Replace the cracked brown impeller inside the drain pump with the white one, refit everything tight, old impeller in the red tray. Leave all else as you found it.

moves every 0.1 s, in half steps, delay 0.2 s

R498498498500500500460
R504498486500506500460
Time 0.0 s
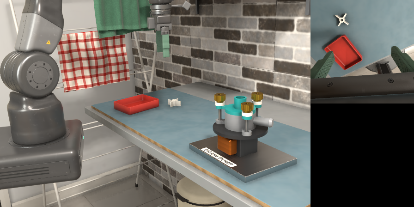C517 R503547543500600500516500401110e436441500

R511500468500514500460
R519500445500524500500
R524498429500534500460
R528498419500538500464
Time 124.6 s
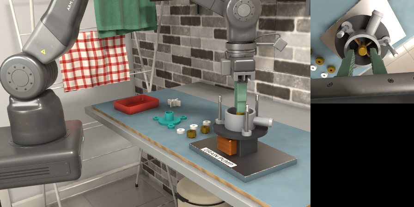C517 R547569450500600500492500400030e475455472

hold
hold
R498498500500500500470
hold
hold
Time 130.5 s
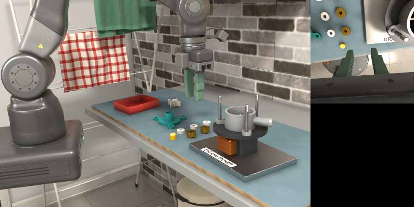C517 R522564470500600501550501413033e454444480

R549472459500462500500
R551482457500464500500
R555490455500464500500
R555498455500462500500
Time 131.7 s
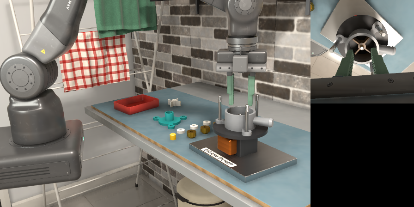C517 R547566450500600500595500470033e474454472

hold
hold
R498510502
R498522502
R498532502
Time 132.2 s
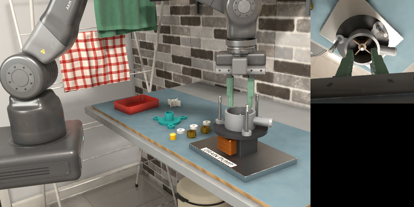C517 R547567450500600500596500471033e474454472

R498532500
R498530500
R498526500
hold
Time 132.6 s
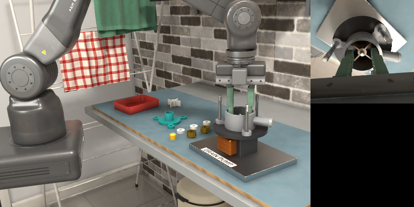C517 R547573450500600500596500470033e477457471

R498504502
hold
R498498500500500500467
R498498500
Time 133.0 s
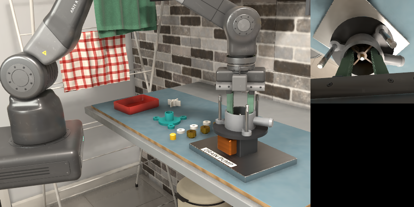C517 R547576450500600500596500470033e479458471

hold
hold
hold
hold
hold
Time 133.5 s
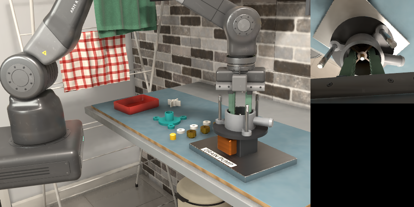C517 R547576450500600500595500470023e479458471

hold
R498480500
R498458500
R498434500
R500418502
R500402502
R496410504
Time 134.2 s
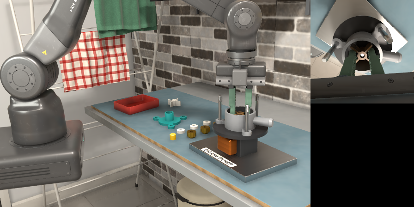C517 R547571450500600500596500470023e476456471

R485444520
R471480543
R456494569
R446500583
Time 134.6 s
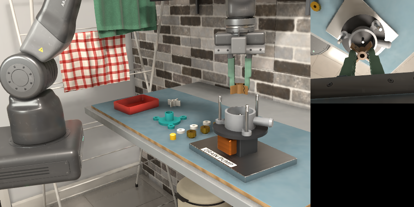C517 R546554451501600500596500470023e467450473

R442504590
R440512590
R442518588
R442522586
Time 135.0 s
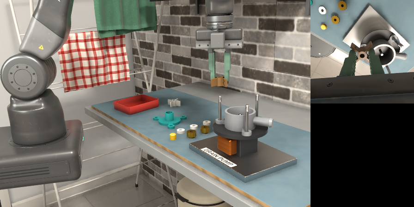C517 R536554468500600500596499470023e458445479

R444524586
R444526586
R444528586
R444526586
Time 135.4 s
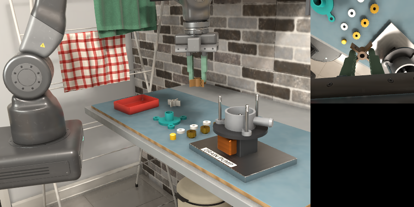C517 R524559486500600500596500470023e451443486

R444526586
R444526586
R444526586
R444526586
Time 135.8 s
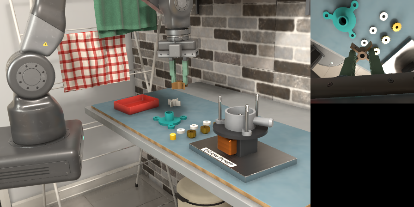C517 R512565505500600500596499470023e446442492

R444526586
R444526586
R444526586
R444528584
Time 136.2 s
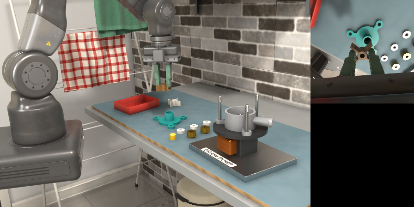C517 R500570523500600500596499470023e443443500

R444528584
R446526585
R446526585
R448526581
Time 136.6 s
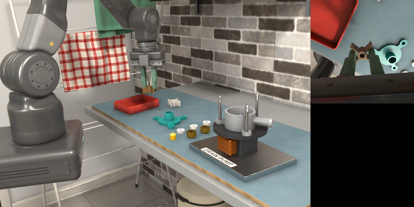C517 R489576541501600500596499470023e441445510

R456524569
R467524553
R483520528
R494514508
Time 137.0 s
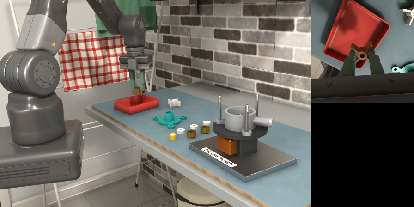C517 R478582559501600500596499470023e438449521

R498506498
R500502498
hold
hold
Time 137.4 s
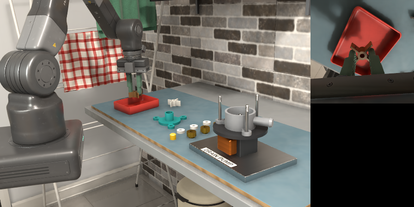C517 R476586563500600500596500470023e438451525

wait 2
R500498496
hold
R500500496
hold
